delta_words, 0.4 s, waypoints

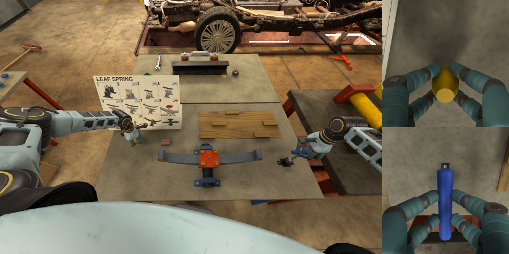R 522 623 261, 1 100 0, -2 0 100, 12, tips 19 -14 130, 19 14 131, -19 14 131, -19 -14 131. L -309 736 381, 0 100 3, 37 3 -93, 8, tips 19 11 130, 19 -12 130, -19 -11 130, -19 12 130. Base. Head 12 57. Camera 775, 0 84 54, 100 0 0

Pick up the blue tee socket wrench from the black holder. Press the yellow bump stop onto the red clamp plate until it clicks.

R left 53 up 49 near 39 tipaway 6 ccw 27 tipright 7 close 11t500526485i500460471m500460472r500538474 L right 46 up 83 near 30 tipaway 16 ccw 17 tipright 2 close 8t499475486i500536475m500536475r500465476 B500500500 E499500
